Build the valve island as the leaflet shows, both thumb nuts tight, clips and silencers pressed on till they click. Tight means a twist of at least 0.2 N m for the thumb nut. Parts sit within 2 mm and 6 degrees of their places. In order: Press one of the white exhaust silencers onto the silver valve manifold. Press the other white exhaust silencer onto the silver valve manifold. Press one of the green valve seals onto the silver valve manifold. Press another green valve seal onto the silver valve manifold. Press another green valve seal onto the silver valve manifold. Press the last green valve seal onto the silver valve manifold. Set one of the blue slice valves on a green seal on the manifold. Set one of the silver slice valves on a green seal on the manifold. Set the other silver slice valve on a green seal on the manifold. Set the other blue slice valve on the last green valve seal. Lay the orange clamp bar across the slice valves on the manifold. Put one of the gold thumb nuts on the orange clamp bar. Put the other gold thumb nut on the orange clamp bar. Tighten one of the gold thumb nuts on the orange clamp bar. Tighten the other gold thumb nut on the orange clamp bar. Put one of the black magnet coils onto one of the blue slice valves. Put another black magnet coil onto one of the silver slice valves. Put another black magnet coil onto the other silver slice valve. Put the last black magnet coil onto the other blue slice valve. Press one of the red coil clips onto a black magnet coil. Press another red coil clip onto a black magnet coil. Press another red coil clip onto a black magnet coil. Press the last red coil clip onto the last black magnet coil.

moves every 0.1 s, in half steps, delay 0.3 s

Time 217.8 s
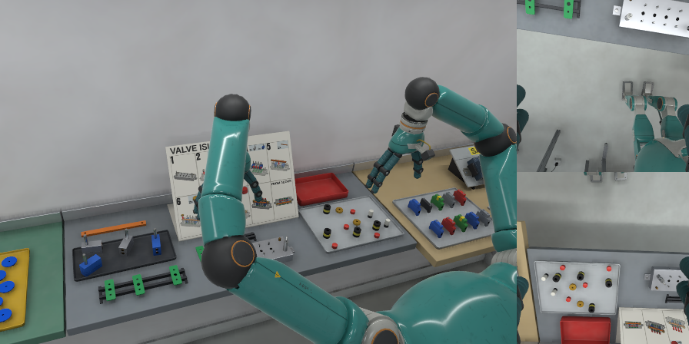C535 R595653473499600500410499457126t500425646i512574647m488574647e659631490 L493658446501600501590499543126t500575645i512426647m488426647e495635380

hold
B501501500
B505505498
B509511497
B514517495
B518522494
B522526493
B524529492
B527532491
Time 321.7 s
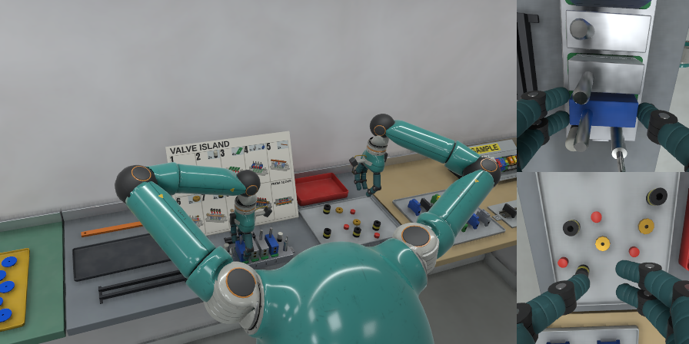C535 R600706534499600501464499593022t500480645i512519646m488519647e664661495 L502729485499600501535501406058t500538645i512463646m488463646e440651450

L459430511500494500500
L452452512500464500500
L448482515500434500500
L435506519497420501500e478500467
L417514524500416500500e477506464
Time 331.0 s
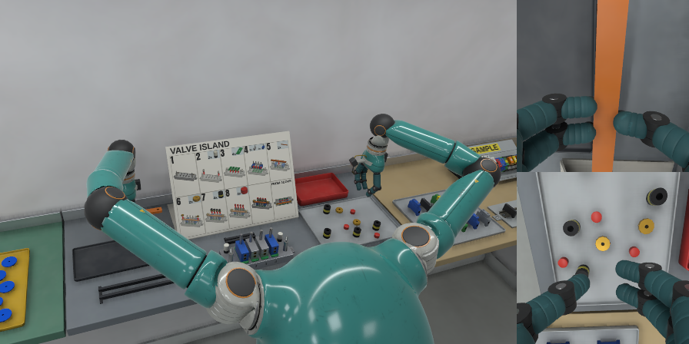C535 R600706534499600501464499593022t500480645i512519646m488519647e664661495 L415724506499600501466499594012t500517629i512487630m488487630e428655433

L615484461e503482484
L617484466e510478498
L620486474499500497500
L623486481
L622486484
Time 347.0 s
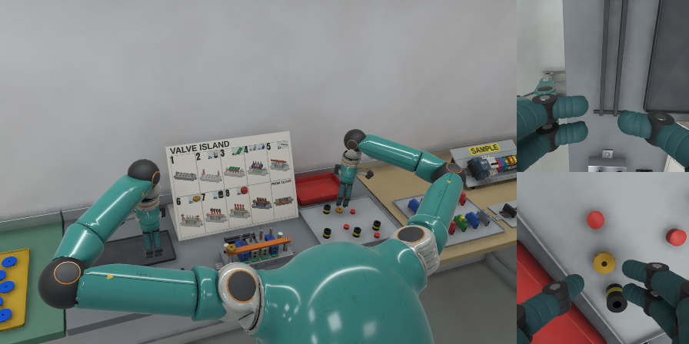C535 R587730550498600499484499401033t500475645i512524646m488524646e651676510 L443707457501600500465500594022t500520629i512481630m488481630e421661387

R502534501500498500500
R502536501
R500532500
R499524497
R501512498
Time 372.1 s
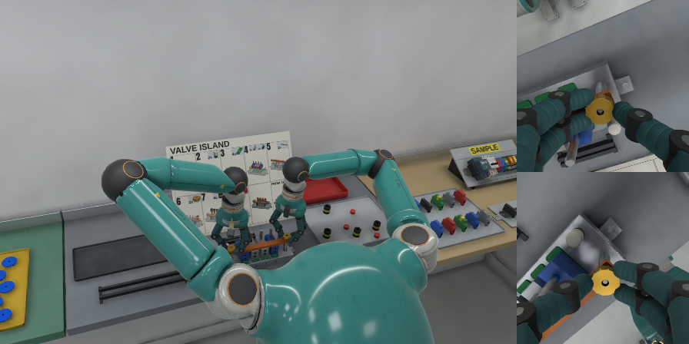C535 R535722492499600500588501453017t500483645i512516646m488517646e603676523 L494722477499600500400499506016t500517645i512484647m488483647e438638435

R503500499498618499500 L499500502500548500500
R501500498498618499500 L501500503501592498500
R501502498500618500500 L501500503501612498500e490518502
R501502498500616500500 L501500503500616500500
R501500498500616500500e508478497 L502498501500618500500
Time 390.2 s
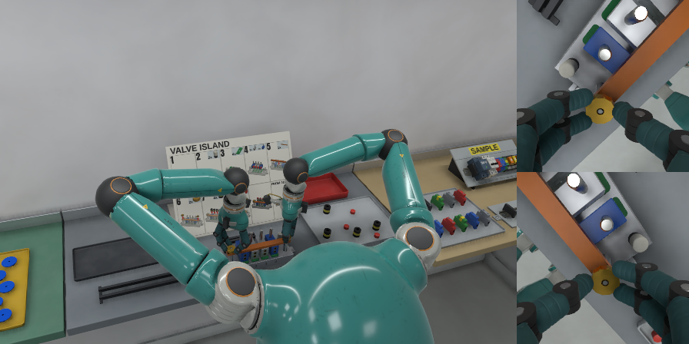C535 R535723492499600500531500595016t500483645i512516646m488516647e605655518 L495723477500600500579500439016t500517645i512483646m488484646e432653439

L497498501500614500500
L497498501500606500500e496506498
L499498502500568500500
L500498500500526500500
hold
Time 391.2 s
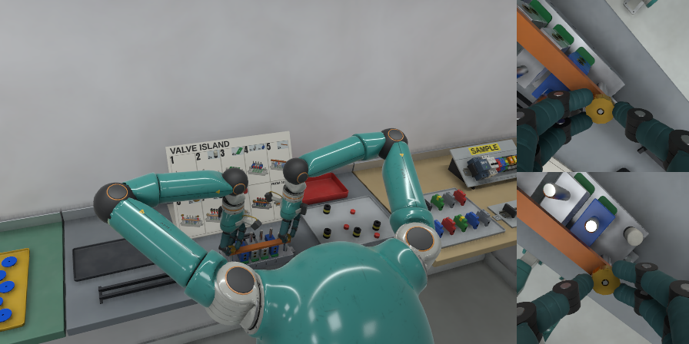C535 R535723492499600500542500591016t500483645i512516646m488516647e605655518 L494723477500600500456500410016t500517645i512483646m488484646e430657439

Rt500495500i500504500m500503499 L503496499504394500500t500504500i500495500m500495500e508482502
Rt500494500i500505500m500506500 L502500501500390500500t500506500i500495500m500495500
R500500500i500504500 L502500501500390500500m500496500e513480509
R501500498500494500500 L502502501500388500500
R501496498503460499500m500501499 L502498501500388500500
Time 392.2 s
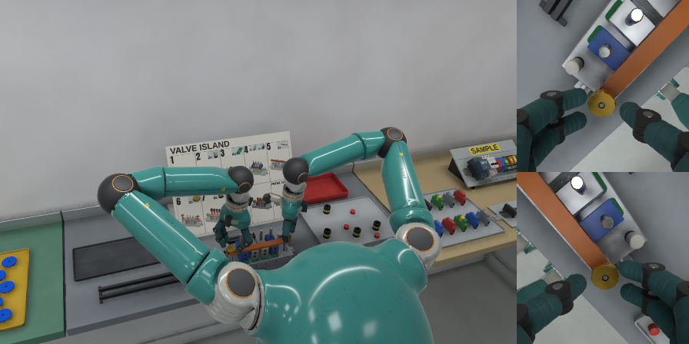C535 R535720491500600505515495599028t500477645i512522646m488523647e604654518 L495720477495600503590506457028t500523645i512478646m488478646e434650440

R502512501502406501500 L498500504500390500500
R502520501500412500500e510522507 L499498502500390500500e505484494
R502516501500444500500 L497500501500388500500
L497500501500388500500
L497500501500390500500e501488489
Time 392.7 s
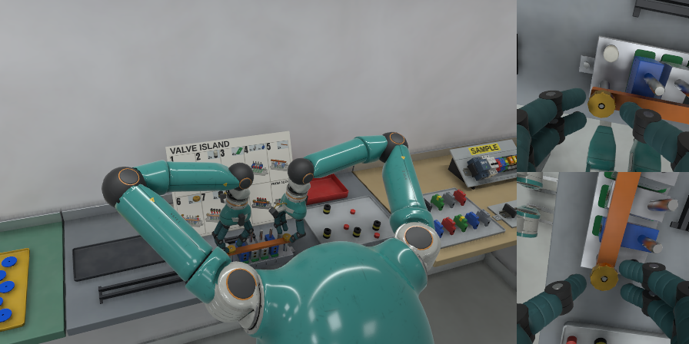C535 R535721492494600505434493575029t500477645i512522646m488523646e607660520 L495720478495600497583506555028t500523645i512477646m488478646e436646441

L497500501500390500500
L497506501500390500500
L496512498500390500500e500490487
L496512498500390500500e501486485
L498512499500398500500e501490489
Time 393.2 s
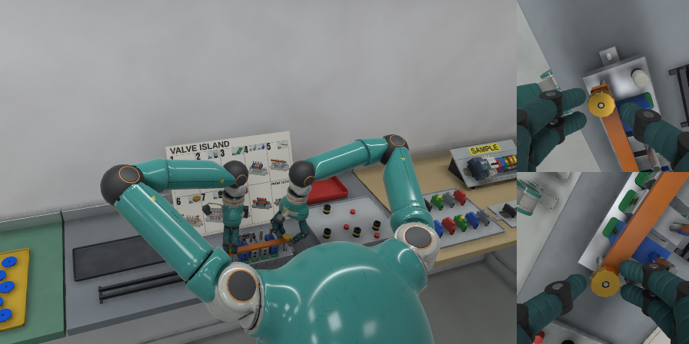C535 R535723492493600504418493556029t500477645i512522646m488523646e608661520 L495720478501600494494506600028t500523645i512477646m488478646e436643438

L498508499500436500500e501494494
L500502500500476500500
L500500500
hold
hold
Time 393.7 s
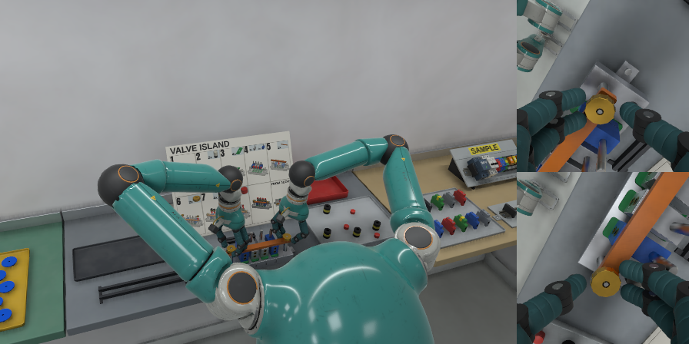C535 R535723492493600504418493557029t500477645i512522646m488523646e608661520 L494723478505600497419506558028t500523645i512477646m488478646e436641435

hold
Rt500504500i500496500m500496500 Lt500495500i500504500m500504500
hold
Rt500504500i500496500m500496500 Li500504500
Rt500504500i500495500m500496500 Lt500496500i500504500m500504500
Rt500504500m500496500 Lt500495500i500504500m500499500
Rt500504499i500497499m500497499 Lt500496498i500503499m500503499
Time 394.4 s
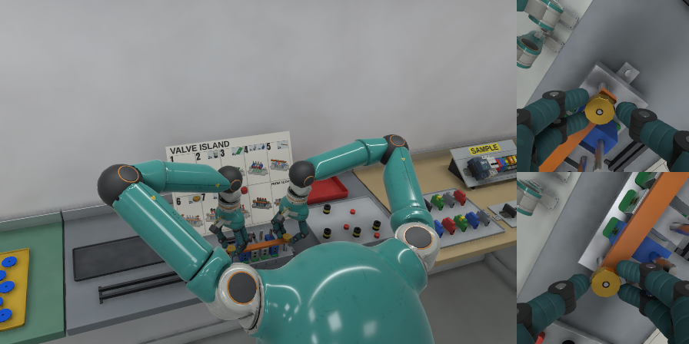C535 R535723492494600504418493557022t500480645i512519646m488520646e608661520 L494723478505600497418506557022t500519645i512480646m488481646e436641435

Rt500516493i500488495m500488495 Lt500484493i500512496m500513496
Rt500526486i500480491m500480491 Lt500475487i500520492m500521492
R499500502500508500500t500529484i500478490m500477490 L501500498500508500500t500480491i500516494m500516494
R499498502500524500500i500477490 L501500498497526501500t500479490i500517493m500516493
R499498502501536498500i500478490 L501500498497538501500t500478489i500518493m500517493
R501498503501542498500 L499500497500542500500t500475487i500520491m500519492
R501498503502542501500 L499500497500542500500t500472485i500522490m500521491
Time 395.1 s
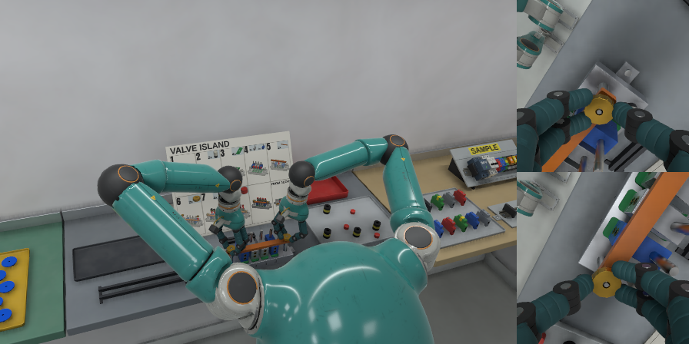C535 R535723492494600503419493558015t500484644i512515646m488517646e608661520 L494723478505600497420506559016t500516645i512483646m488484646e436641435

R503498504502544501500 L497500496500542500500t500472484i500523489
R503498504500534500500 L496498498499534502500i500522490m500522490
R503498504501518498500 L499498497499518502500
hold
L497500496
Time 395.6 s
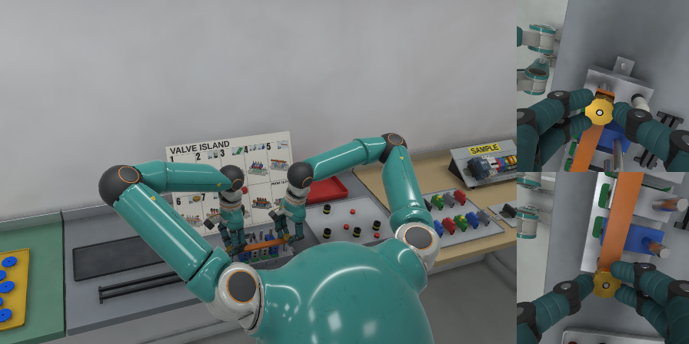C535 R535723491495600505445493583014t500484644i512514646m488517646e606659520 L494723478504600495446506584015t500516644i512484646m488484646e436643437

R504498504500502500500
R504498504500512500500 L496498498498510499500
R505498503500528500500 L498498499498528499500
R505498503501540498500 L498500499500540500500e504500504
R505498503501544498500 L498498499499544502500
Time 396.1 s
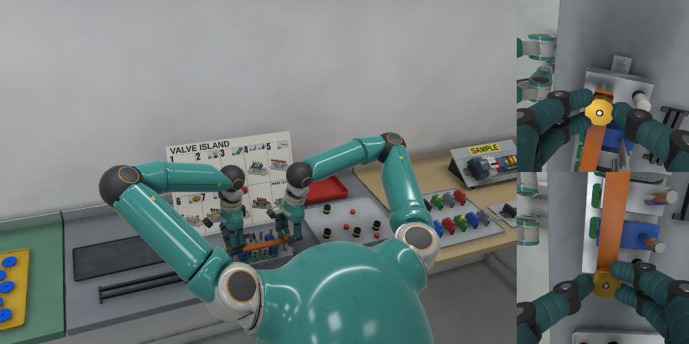C535 R535723491496600505451493587014t500484644i512514645m488517646e606659520 L494723478503600495452506588015t500516644i512484646m488484646e436643437

R505498503501544498500 L498498499499544502500
R505498503500544500500i500481491m500476490e498486495 L500498500500544500500
R506498501500536500500 L501498498500534500500
R506498501501520498500 L499498497500518500500
hold
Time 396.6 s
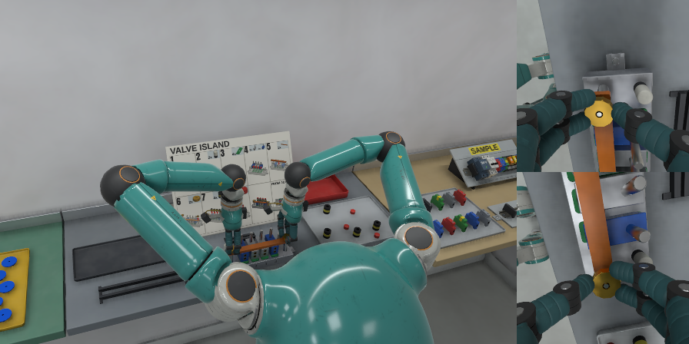C535 R535723491498600506480494598014t500484644i512514645m488517646e604658519 L494723478501600494482506598014t500515644i512486645m488483646e436644439

hold
R506492501498502499500t500521490i500486494m500481493
R504486502496494500500t500507497i500495498m500493498 Lt500472485i500519491m500524489
R504482502498466499500t500499500i500501500m500501500
R506480501504436500500t500498500i500502500m500502500
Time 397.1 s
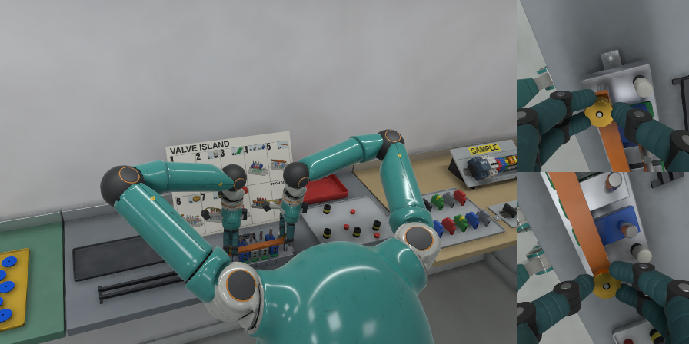C535 R534723491498600506495494600014t500484644i512513645m488518646e604656519 L494723478501600494497506600014t500515644i512486645m488483646e436645439

R506486501505422503500t500497500i500503500m500503500
R502500501502420501500t500495500i500506500e512510504
R500512500501418498500t500496501i500506501m500503500
R500520500500424500500t500497501
R500516500500452500500t500498501i500503501
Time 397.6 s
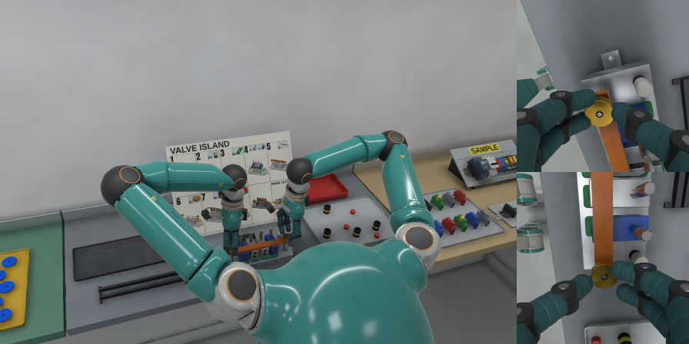C535 R535720492496600506456493589019t500482644i512516646m488520647e606658519 L494723478501600494497506600014t500515644i512486645m488483646e436645439

R500506500500482500500t500498500i500502500
hold
Rt500499500
Rt500504500i500496500m500496500
Ri500495500m500495500
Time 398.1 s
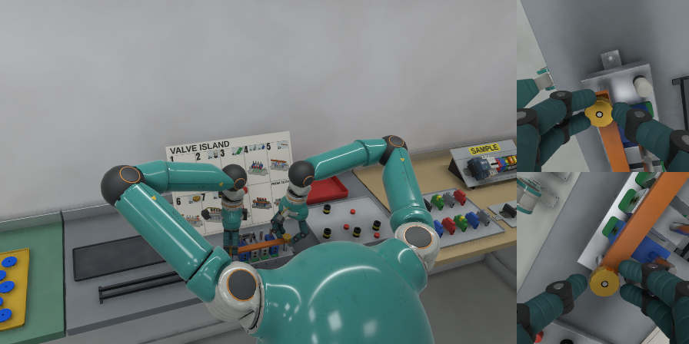C535 R535723492494600504417493555028t500477645i512522647m488523647e607662521 L494723478501600494497506600014t500515644i512486645m488483646e436644439

Rt500504500m500495500
Rt500504500i500495500m500495500
Rt500499500i500495500m500495500
Rt500499500i500498500m500499500
Rt500512496i500492497m500491497
Rt500524489i500484493m500483492
R501500498500504500500t500531483i500477489m500476489 Li500518492m500525489
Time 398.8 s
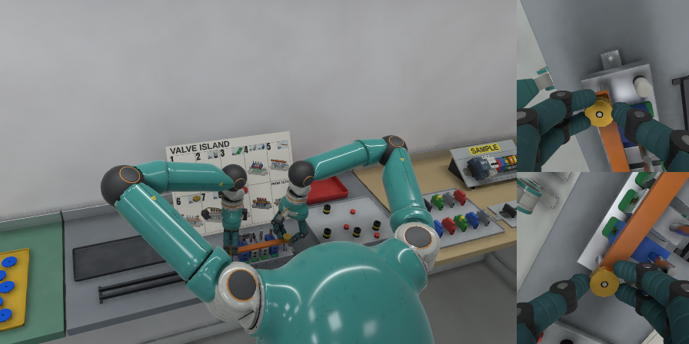C535 R535723492494600504417493556020t500480646i512516647m488517647e607662521 L494723478501600494497506600014t500515644i512486645m488483646e436644439

R501498498500518500500t500529484
R501498498500534500500i500477489
R501498498500542500500
R502498501500542500500m500476489
R504498502500542500500
R505498503500540500500e498486495
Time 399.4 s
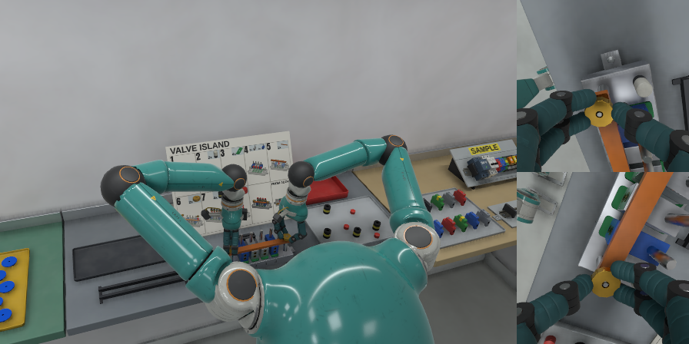C535 R535723492494600504428493569014t500484644i512514646m488516646e607662520 L494723478501600494497506600014t500515644i512486645m488483646e436644439

R505498503500528500500i500480491m500474488
hold
hold
R507496504t500521490i500485493m500479491 Lt500479490i500514495m500519492
Rt500507497i500495498m500493498 L501496498t500493497i500505498m500507498
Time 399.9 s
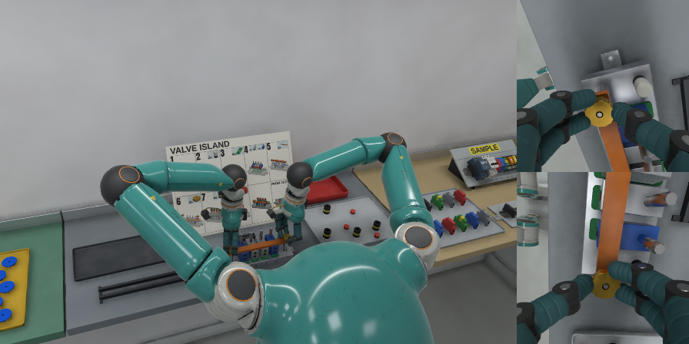C535 R535723491495600505451493587014t500484644i512512646m488517647e606659520 L494723478501600494497506600014t500515644i512486645m488483646e436644439

Rt500499500i500501500m500501500 Lt500501500i500499500m500499500
Rt500498500i500502500m500502500 Lt500502500i500498500m500498500
Rt500497500i500502500m500503500 L500498500t500502500i500497500m500497500
R506496501t500497500i500502499m500504500 L500496500t500502500i500497500m500497500
R504484500t500495500i500506499m500504499 L496480498i500497500
R507472504t500497501i500507499 L487464496500498500500m500499500
R529474519500502500500t500498501 L455458482500490500500t500502500i500497500
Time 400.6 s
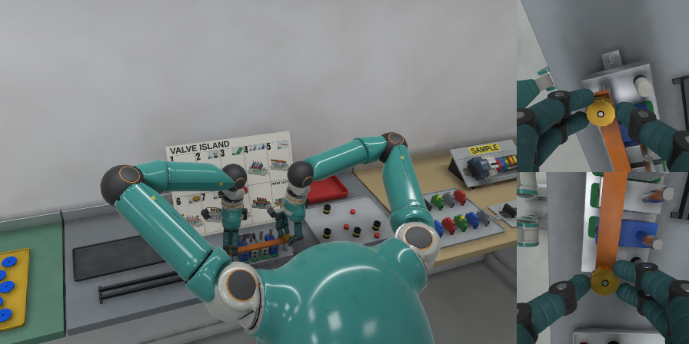C535 R535723492495600506452493587021t500481644i512517647m488520647e607659520 L494723478501600494498506600020t500519645i512484646m488480646e436644439

R556486536500506500500t500499501i500502500m500501500 L422462468503484499500t500502500i500497501
R575504551498508499500 L398470458504480500500t500502500m500499500
R586516556496510498500 L386478455504478502500i500498501
R591522560499510497500i500499501 L383480453504478502500t500501500
R590522558499510497500 L385480452504480502500
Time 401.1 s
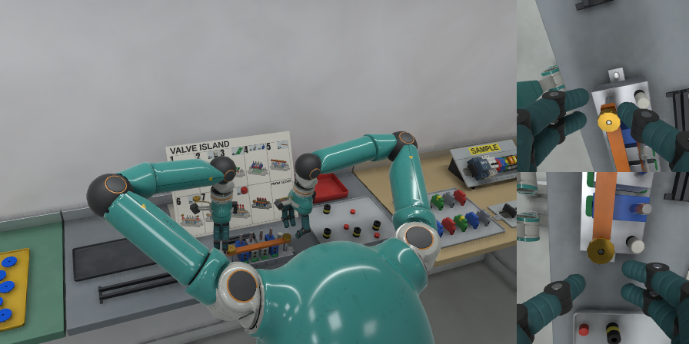C535 R542718496495600506454493588031t500476645i512524646m488523646e615657519 L485714474502600495491505599026t500522645i512480646m488478647e430645426

R580520551499510497500e586508466 L391482455503482504500
R567518544499508497500 L403484461503482504500
R543520530 L427488473501486503500
R522522515500502500500 L453492483501492503500
R508514506 L477496493
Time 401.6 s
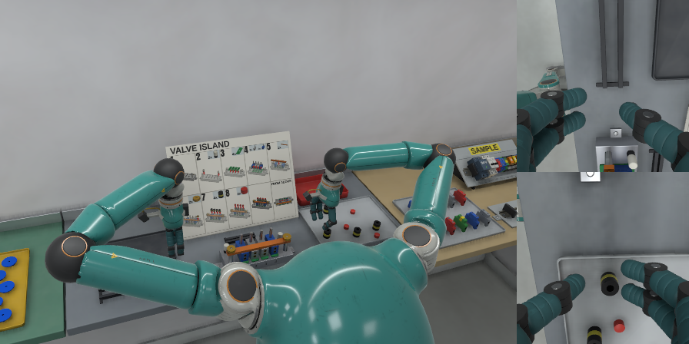C535 R565723511497600504462495593031t500476645i512524647m488524646e642662512 L454709461502600500472501596028t500523645i512478647m488477647e421657395

L492500498499498502500
hold
L500500500
R498502499
R498514499
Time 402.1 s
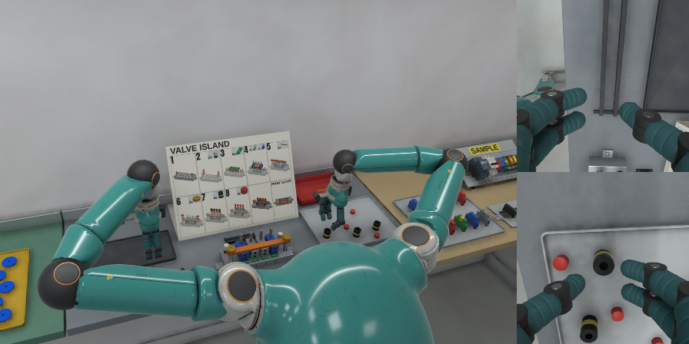C535 R572727516497600504464495593031t500476645i512523647m488524646e648664509 L443707457501600501465499594028t500523645i512478647m488477647e421661386

R498526499
R500534500
R499536502
R500534500499500497500
R500526500
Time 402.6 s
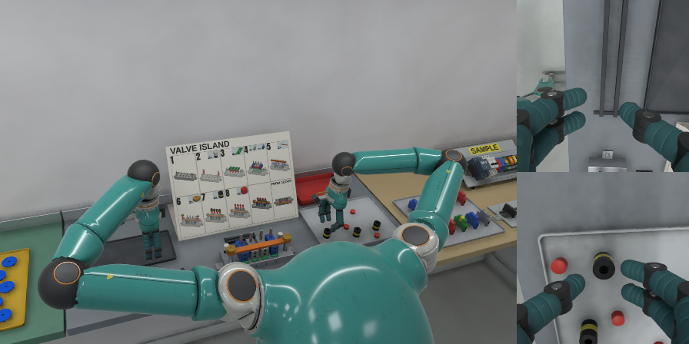C535 R571730516497600504464495593031t500476645i512523647m488524646e648665510 L443707457500600500465500594028t500523645i512478647m488477647e421661386

hold
R500504500
hold
hold
Rt500504500i500495500m500496500
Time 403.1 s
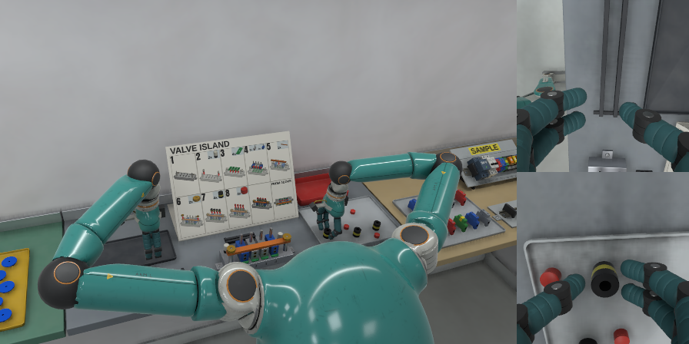C535 R571737516499600504464496593031t500476645i512523647m488524646e647668512 L443707457500600500465500594028t500523645i512478647m488477647e421661386

R500502500t500505500i500494500
Rt500505500i500494500m500496500
Rt500505500i500494500m500496500
Rt500505500i500494500m500496500
Rt500505500i500494500m500496500
Rt500499500i500499499m500495500
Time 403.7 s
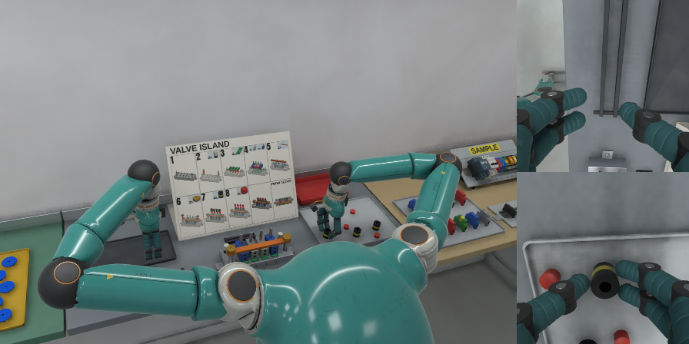C535 R571737516498600504464496593023t500480645i512519647m488521646e647669512 L443707457500600500465500594028t500523645i512478647m488477647e421661386

R500498500t500504498i500496498m500498499
R500484500t500510496i500492497m500495498
R499468502t500514494i500490496m500494497
R499464502t500510496i500492497m500495498
R500470500t500509497m500494498
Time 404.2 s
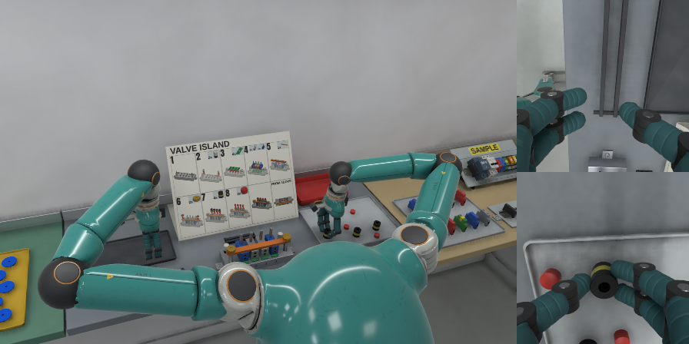C535 R571737516498600504464496593016t500482646i512515647m488516647e647668512 L443707457500600500465500594028t500523645i512478647m488477647e421661386

R500482500
Rm500493498
hold
Rt500510496i500491497
R500498500
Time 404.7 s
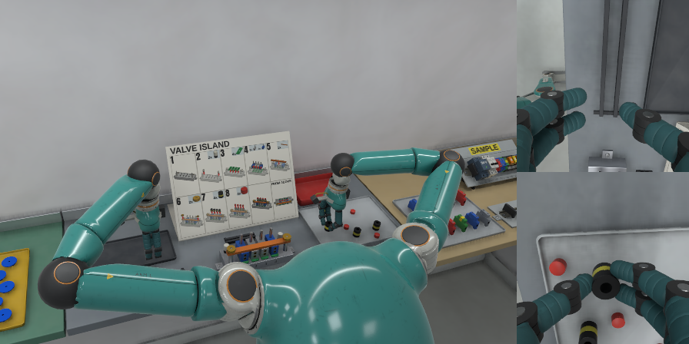C535 R571730516498600504464496593015t500484645i512514647m488517646e647666511 L443707457500600500465500594028t500523645i512478647m488477647e421661386

R500482500t500511496m500493497
R499462497m500492497e504478493
R498438486
R494428472
R460442460
R419468456500500500500
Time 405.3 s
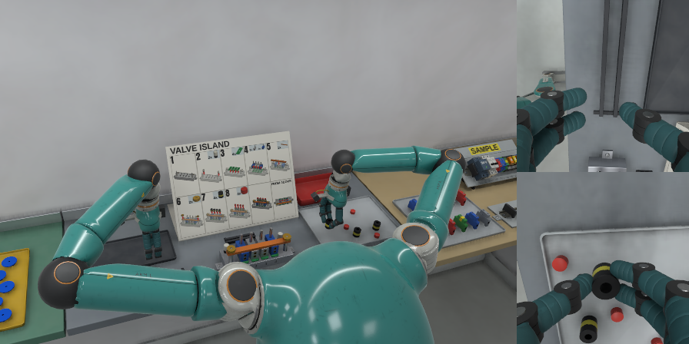C535 R571726516498600504464496593014t500484645i512514647m488517646e647664510 L443707457500600500465500594028t500523645i512478647m488477647e421661386

R396484458t500512495i500490496m500491497e389478539
R390490461
R389490463
R389490463502500501500
R388492465
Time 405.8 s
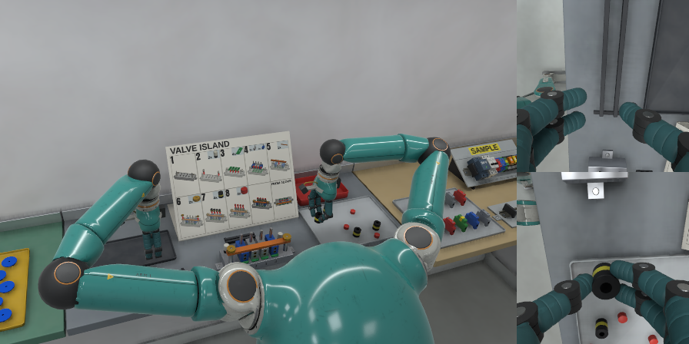C535 R557713506498600504464496593014t500484645i512514647m488516646e632657515 L443707457500600500465500594028t500523645i512478647m488477647e421661386

R386494464e384486492
R389492463
R391492464
R401494467
R416494472
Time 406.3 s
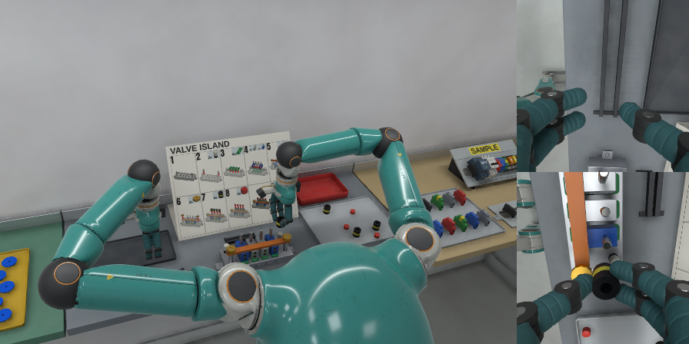C535 R526711495499600504464496593014t500484645i512514646m488516646e598653517 L443707457500600500465500594028t500523645i512478647m488477647e421661386

R443502481
R467510490
R486510497
hold
hold
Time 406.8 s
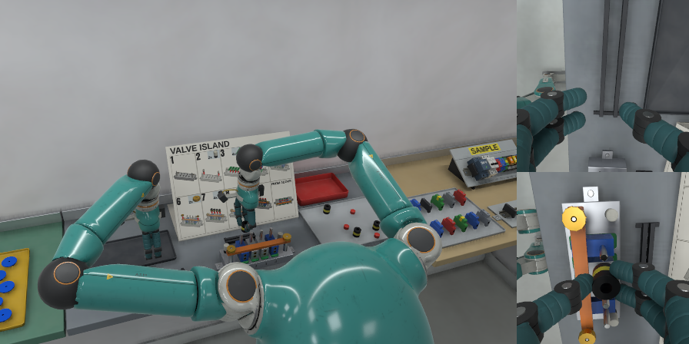C535 R502710487499600504464496593014t500484645i512514646m488516646e574653510 L443707457500600500465500594028t500523645i512478647m488477647e421661386

hold
hold
R502504501
R503508499502500501500
R501510498
R500510500
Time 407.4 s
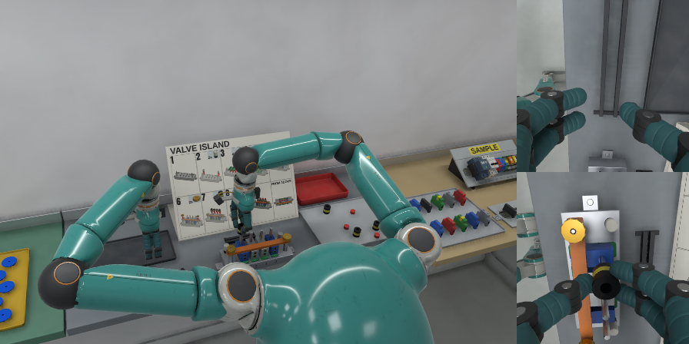C535 R500711486498600504464495593014t500484645i512514646m488516646e572654509 L443707457500600500465500594028t500523645i512478647m488477647e421661386

R500520500e501506503
R500532500e499506502
R500538500e498512504
R500534500e499518506
R500524500
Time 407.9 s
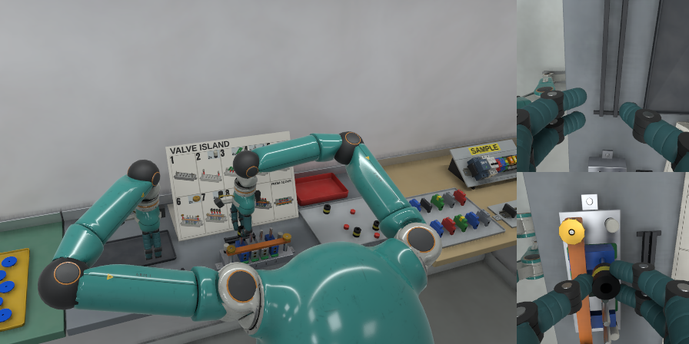C535 R501715486498600505464494593014t500484645i512514646m488516646e572655510 L443707457500600500465500594028t500523645i512478647m488477647e421661386

R500514500
hold
hold
hold
R500498500t500506498i500495499m500495499
